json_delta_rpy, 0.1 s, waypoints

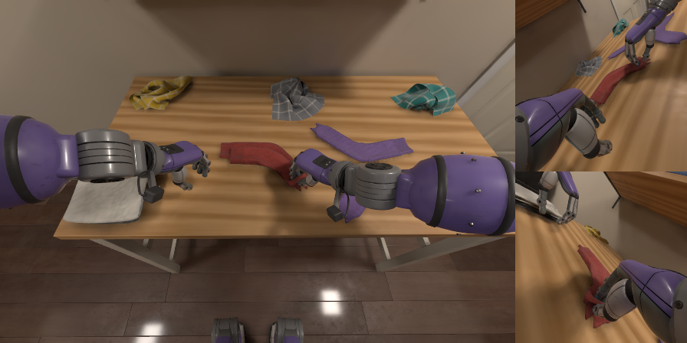R 447 -108 819, 21 15 -97, 77 58 26, 5, tips 15 36 125, 21 55 126, 4 55 126, -12 55 122. L 419 150 862, 1 -1 -100, -82 57 -1, 32, tips 15 -23 124, 21 -70 125, 4 -70 125, -13 -70 121. Base. Head 0 57. Camera 153 0 1307, 54 0 -84, 0 -100 0

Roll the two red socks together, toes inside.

{"right": {"position": {"x": 1.3, "y": 0.9, "z": -2.4}, "grip": 0.00, "thumb": {"thumb_x": 0.0, "thumb_y": 3.5, "thumb_z": -0.1}, "index": {"index_x": 0.0, "index_y": -5.0, "index_z": -0.7}, "middle": {"middle_x": 0.0, "middle_y": -5.1, "middle_z": -0.7}, "ring": {"ring_x": 0.0, "ring_y": -4.0, "ring_z": -0.1}}, "left": {"position": {"x": 0.1, "y": 0.0, "z": -0.1}, "rotation": {"roll": 0.2, "pitch": 0.0, "yaw": 0.1}, "thumb": {"thumb_x": 0.0, "thumb_y": -0.1, "thumb_z": 0.0}, "index": {"index_x": -0.3, "index_y": 0.2, "index_z": -0.2}, "middle": {"middle_x": 0.9, "middle_y": -1.0, "middle_z": -0.1}}, "base": {"forward": 0.2, "left": -0.3, "turn_left": 0.0}, "head": {"pan": -1.0, "tilt": -0.8}}
